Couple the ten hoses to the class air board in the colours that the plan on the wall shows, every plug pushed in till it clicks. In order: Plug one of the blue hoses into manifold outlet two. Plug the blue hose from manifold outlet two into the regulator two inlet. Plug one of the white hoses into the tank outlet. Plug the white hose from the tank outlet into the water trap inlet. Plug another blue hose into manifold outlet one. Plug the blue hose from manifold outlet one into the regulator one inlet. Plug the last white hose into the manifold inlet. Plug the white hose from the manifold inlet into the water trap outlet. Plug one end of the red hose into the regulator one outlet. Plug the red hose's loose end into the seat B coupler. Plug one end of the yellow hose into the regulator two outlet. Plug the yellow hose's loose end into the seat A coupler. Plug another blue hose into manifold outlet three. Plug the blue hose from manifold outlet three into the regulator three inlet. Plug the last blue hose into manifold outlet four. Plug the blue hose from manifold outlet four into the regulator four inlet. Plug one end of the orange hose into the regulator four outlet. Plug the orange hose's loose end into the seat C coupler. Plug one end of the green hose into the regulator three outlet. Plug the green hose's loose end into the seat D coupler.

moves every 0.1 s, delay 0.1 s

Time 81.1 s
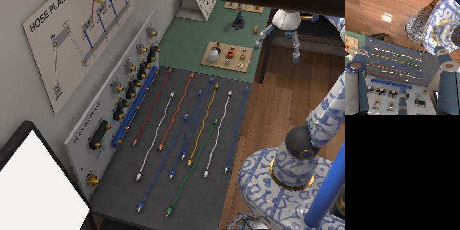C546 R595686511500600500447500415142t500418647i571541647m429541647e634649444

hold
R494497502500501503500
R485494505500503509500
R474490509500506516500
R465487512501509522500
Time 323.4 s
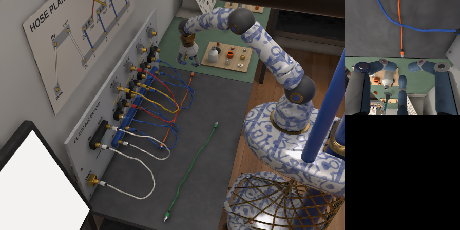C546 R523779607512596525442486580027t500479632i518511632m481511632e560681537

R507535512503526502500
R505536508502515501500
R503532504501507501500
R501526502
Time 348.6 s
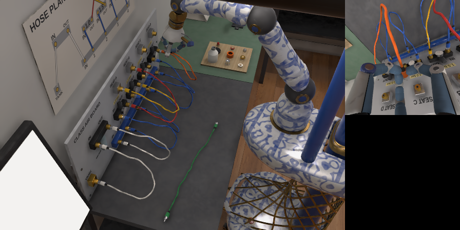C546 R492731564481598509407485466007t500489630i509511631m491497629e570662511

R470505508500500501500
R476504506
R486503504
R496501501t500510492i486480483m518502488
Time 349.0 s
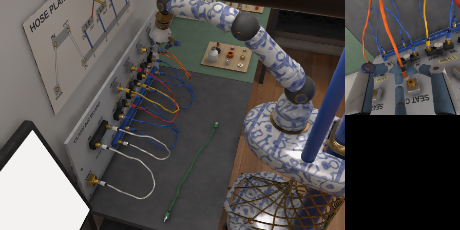C546 R482733567481598509407485466007t500489630i509511631m491497629e561670515

Rt500507495i490482488m514504493
hold
hold
R498499500500498499500t500509495i484488488m515500490
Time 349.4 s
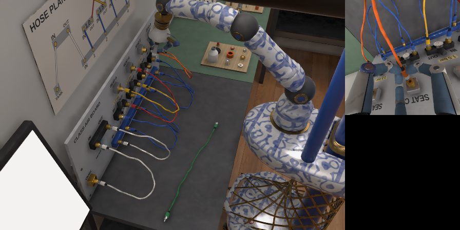C546 R482733567481598509407485466007t500489630i511509631m491497630e561669515

R497499501499496497500
R496500501498495496500
R496500501498495496500
R497500501
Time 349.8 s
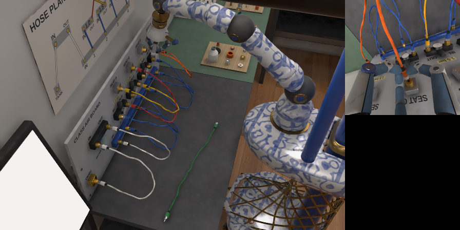C546 R481733567485599506409489461007t500489630i509511632m491497630e558674519

R496500501
R495500501
R494499502
R493499502
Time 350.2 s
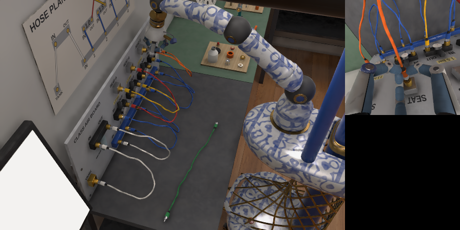C546 R479733568486599506409489460007t500489630i509511632m491497630e556676520

R492501503t500510493i484485485m517499488
R490501503t500512492i482484483m519498486
R489501503t500514490i480484481m520498484
R489501503i479484481
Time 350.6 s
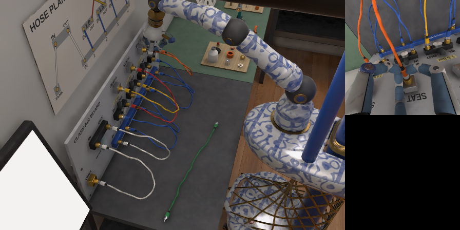C546 R477732569486599506409489460007t500488631i510509632m491495630e554680523

R490501503m520498483
hold
hold
R496500501
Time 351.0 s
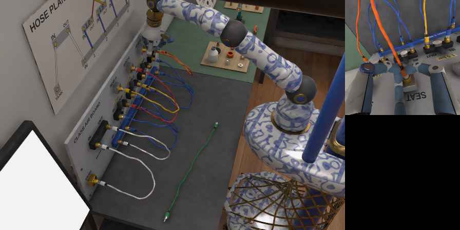C546 R477732569486599506409489460008t500487631i510508632m492494630e554681523

R499500500
R501501499
R502500499
R502500500
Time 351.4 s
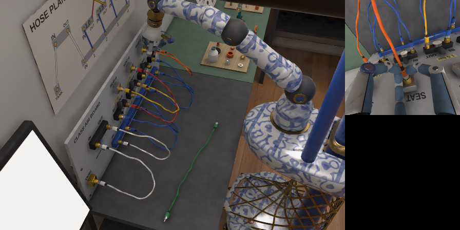C546 R477733568485599506409489460007t500489631i509510632m491495630e555678522

R501500500t500515489i479483480m521497482
hold
hold
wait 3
R501500500t500515489
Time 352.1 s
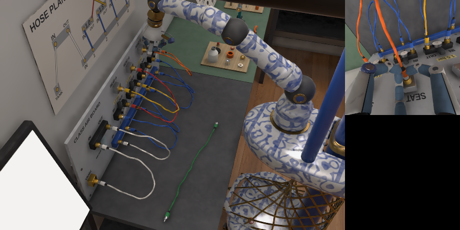C546 R477733568485599506409489460006t500489631i508511632m491496630e555678522

hold
Rm522497482
hold
Rm521495482
R500500501t500509493i486486486m515498488
Rt500497499i499493495m501506497
R501500501t500490501i509499500m491512501
R502500500t500489502i511500501m489514503
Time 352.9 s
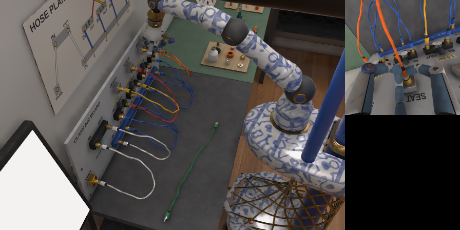C546 R478733568485599506409489460008t500488630i509511632m490497630e555678522

R504499498i510502501m489514503
R505497497i507501501m491514503
R507493496i502500500m493511502
R509488496i499499500m495510502
